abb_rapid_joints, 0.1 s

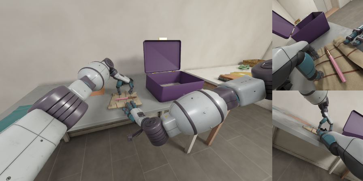R joints -38 131 51 133 5 -69 118, 718 -129 750, 45 11 -88, 89 -2 45, 35, tips 73 128 92, 38 178 119, 6 190 125. L joints 123 -6 -55 20 89 -81 -69, 978 -133 826, 1 -2 -100, 1 100 -2, 59, tips 21 -18 153, 30 -98 155, 6 -98 155. Torso joints 238. Base. Head -16 28. Camera 278 -26 1212, 85 -24 -47, -28 -96 0
T_ROB_R: MoveAbsJ [-38.5,130.6,51.0,132.7,5.2,-69.2,117.8], vmax, fine, tool0;
T_ROB_R: g_MoveTo 35.2;
T_ROB_R: Set_thumb [72.6,128.0,91.7];
T_ROB_R: Set_index [37.6,177.5,119.3];
T_ROB_R: Set_middle [6.3,189.8,125.5];
T_ROB_L: MoveAbsJ [122.5,-6.3,-54.7,20.5,89.0,-81.3,-68.7], vmax, fine, tool0;
T_ROB_L: g_MoveTo 58.9;
T_ROB_L: Set_thumb [21.5,-18.5,153.1];
T_ROB_L: Set_index [30.0,-97.8,154.7];
T_ROB_L: Set_middle [5.6,-97.9,154.6];
Set_torso [237.7];
Set_base [0.0,0.0,0.0];
Set_head [-16.1,27.8];

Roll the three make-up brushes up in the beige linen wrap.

T_ROB_R: MoveAbsJ [-38.1,130.5,51.1,132.8,5.8,-69.1,117.6], vmax, fine, tool0;
T_ROB_R: g_MoveTo 34.3;
T_ROB_R: Set_thumb [72.1,128.2,91.7];
T_ROB_R: Set_index [37.5,177.1,119.7];
T_ROB_R: Set_middle [5.8,187.4,127.3];
T_ROB_L: MoveAbsJ [121.7,-3.5,-57.5,26.6,91.5,-80.9,-65.3], vmax, fine, tool0;
T_ROB_L: g_MoveTo 76.9;
T_ROB_L: Set_thumb [21.4,-8.5,153.1];
T_ROB_L: Set_index [30.0,-107.8,154.7];
T_ROB_L: Set_middle [5.6,-107.9,154.6];
Set_torso [235.5];
Set_base [0.1,0.2,0.0];
